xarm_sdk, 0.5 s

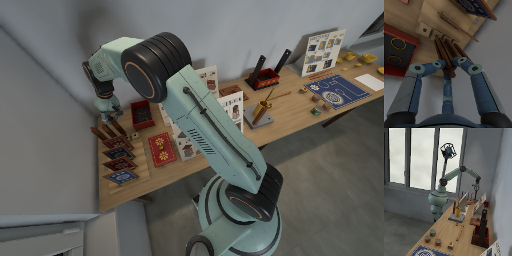R 572 305 1027, 5 30 -95, 16 94 30, 19, tips 0 -15 146, 17 9 151, -16 9 151. Base. Head -32 57. Camera 28 173 1550, 46 -29 -84, -53 -85 0
arm.set_servo_cartesian([572.2, 305.3, 1027.3, 162.2, 0.1, 170.0])
arm.set_gripper_position(112)
arm.move_thumb(0.0, -14.5, 146.1)
arm.move_index(16.9, 8.5, 150.9)
arm.move_middle(-16.5, 8.6, 150.7)
base.move(0.0, 0.0, 0.0)
head.move(-32.0, 57.3)

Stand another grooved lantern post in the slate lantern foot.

arm.set_servo_cartesian([572.7, 300.4, 1051.8, 162.0, 0.7, 170.0])
arm.set_gripper_position(24)
arm.move_thumb(0.0, -9.1, 143.7)
arm.move_index(5.3, 3.3, 146.3)
arm.move_middle(-5.2, 4.0, 146.1)
base.move(0.1, 0.0, 0.0)
head.move(-31.9, 57.2)
